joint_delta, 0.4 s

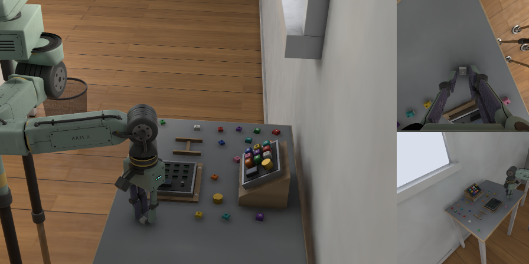R joints 105 94 -83 108 96 -95 -48, 527 -368 830, 0 1 -100, -78 62 0, 26. Torso joints 591. Base. Camera 603 -1417 1694, 4 85 -52, 100 -3 2

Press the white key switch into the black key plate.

R500496496501495502500500 B500500500
